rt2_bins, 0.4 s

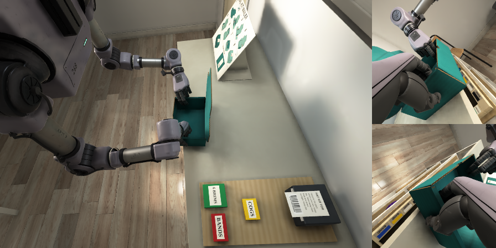R 354 -102 829, 36 -19 -91, -12 96 -25, 4, tips 16 36 124, 21 57 124, 5 53 122, -12 43 56, -28 40 50. L 366 123 841, 31 -36 -88, 9 93 -35, 13, tips 14 -37 122, 22 -65 124, 5 -66 125, -12 -43 56, -28 -40 51. Base. Camera 389 -488 1559, -3 55 -83, 100 -6 -8

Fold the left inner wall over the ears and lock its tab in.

0 128 128 128 128 128 128 255 128 128 128 128 128 128 128 128 128 128 128 128 128 128 128 129 129 130 86 132 128 254 127 129 129 128 128 128 128 128 128 128 128 128 128 128 128 128 128 128
